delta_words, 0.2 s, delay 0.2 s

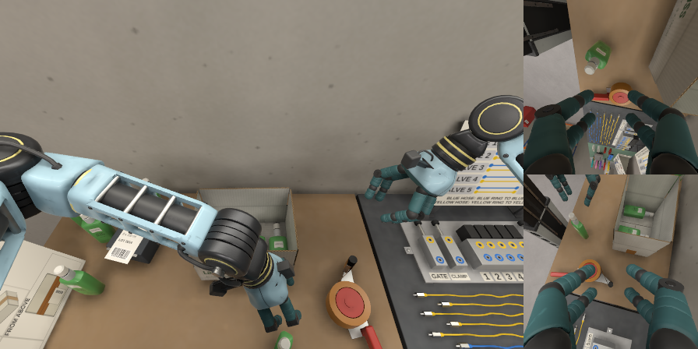R 249 405 269, -49 86 -13, -26 0 97, 40, tips 19 -28 131, 19 28 131, -19 28 131, -19 -28 131. L 41 494 117, 37 93 -9, -11 14 98, 44, tips 19 30 131, 19 -30 131, -19 -30 131, -19 30 131. Base. Head 0 49. Camera 753, 0 75 66, 100 0 0

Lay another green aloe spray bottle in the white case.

R right 0 close 1t500500500i500500500m500500500r500500500 L right 13 down 52 near 63 tipaway 5 cw 32 tipright 15 close 1t500500500i500500500m500500500r500500500 B500500500 E500500
